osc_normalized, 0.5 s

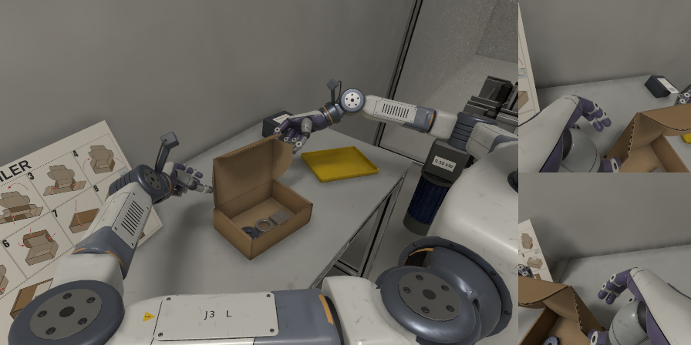R 608 -149 162, -20 80 -56, 98 16 -13, 44, tips 14 17 124, 24 76 125, 6 76 125, -10 40 66, -21 39 60. L 603 134 162, -17 -81 -56, -98 13 12, 44, tips 14 -17 124, 24 -76 125, 6 -77 125, -10 -40 66, -22 -39 59. Base. Camera 32 507 675, 59 -57 -57, -66 -75 7

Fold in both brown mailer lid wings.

[-0.151, 0.204, -0.008, -0.032, -0.070, -0.122, 0.10, -0.003, 0.006, 0.001, 0.000, 0.000, 0.000, 0.000, 0.000, 0.000, 0.000, 0.000, 0.000, 0.000, 0.000, 0.000, -0.142, -0.197, -0.007, 0.029, -0.074, 0.126, 0.12, 0.000, 0.000, 0.000, 0.000, 0.000, 0.000, 0.000, 0.000, 0.000, 0.000, 0.000, 0.000, 0.000, 0.000, 0.000, 0.000, 0.000, 0.000]
